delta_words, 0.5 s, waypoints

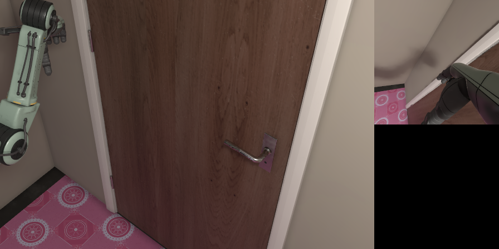R -387 1014 1213, 0 100 0, -10 0 99, 115, tips 19 -13 148, 27 125 149, 5 126 150, -16 126 145. Camera 2200, 1 73 68, 100 -1 0

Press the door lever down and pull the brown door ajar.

R down 83 tipaway 0
